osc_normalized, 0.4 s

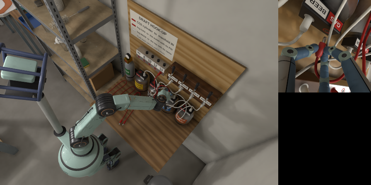R 640 -215 281, 78 20 -60, -24 97 1, 6, tips 0 -23 145, 4 1 147, -5 2 147. Base. Camera 4 -505 1444, 36 33 -87, 68 -74 0

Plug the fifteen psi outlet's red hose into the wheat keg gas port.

[0.050, 0.012, 0.006, 0.011, -0.003, 0.003, 0.47, 0.000, 0.000, 0.000, 0.000, 0.000, 0.000, 0.000, 0.000, 0.000, 0.000, 0.000, 0.000]
